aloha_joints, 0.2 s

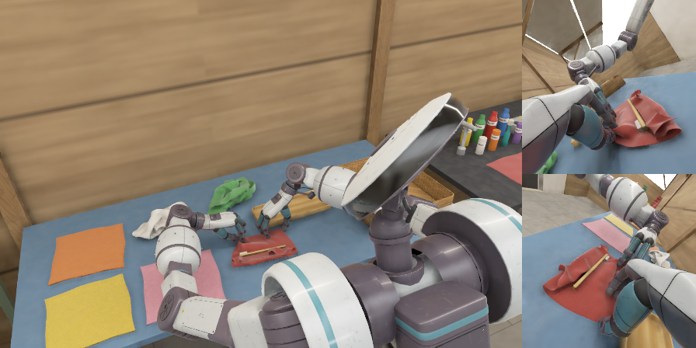R joints 79 26 -57 67 88 -73 -62, 805 -67 820, 0 0 -100, 0 100 0, 50, tips 22 22 153, 30 92 155, 6 92 154. L joints 71 21 -37 54 107 -82 -90, 811 78 836, -1 -50 -86, 12 86 -50, 0, tips 20 -49 153, 35 -61 154, 3 -60 154. Torso joints 481. Base. Camera -342 420 1898, 78 -30 -55, -38 -92 -4
[1.232, 0.373, -0.640, 0.938, 1.861, -1.429, -1.579, 0.00, 0.020, -0.049, 0.153, 0.035, -0.061, 0.154, 0.003, -0.060, 0.154, 1.371, 0.447, -1.000, 1.171, 1.536, -1.269, -1.090, 0.42, 0.022, 0.022, 0.153, 0.030, 0.092, 0.155, 0.006, 0.092, 0.154, 0.481, 0.000, 0.000, 0.000]

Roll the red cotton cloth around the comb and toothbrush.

[1.234, 0.372, -0.640, 0.935, 1.861, -1.430, -1.580, 0.00, 0.025, -0.083, 0.137, 0.028, -0.044, 0.145, 0.007, -0.049, 0.148, 1.371, 0.441, -1.007, 1.167, 1.525, -1.265, -1.087, 0.35, 0.022, 0.026, 0.153, 0.030, 0.088, 0.155, 0.006, 0.087, 0.154, 0.480, 0.000, 0.000, 0.000]
